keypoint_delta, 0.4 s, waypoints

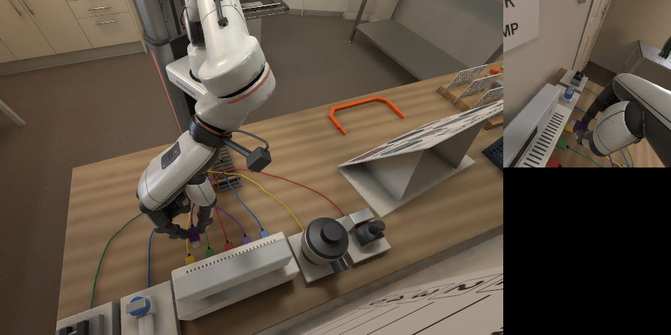R -113 429 152, 9 97 -23, -94 1 -33, 4, tips 22 49 176, 22 84 178, 10 64 89, -14 61 80, -31 59 72. Base. Camera 604, 0 82 57, 100 0 0

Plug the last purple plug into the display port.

R507498485495500496503500499t504524492i504477491m500500500r500500499l501500500 B500500500
